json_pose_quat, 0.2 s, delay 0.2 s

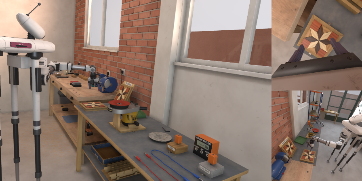R 878 22 213, 28 10 -96, 35 -94 0, 90. Base. Camera -714 -1530 646, 83 53 -19, 55 -83 9
{"arm": {"position": [0.878, 0.022, 0.213], "rotation": [0.025, -0.973, -0.174, -0.147], "gripper": 0.090}, "base": [0.000, 0.000, 0.000]}

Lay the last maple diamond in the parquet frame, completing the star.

{"done": true}
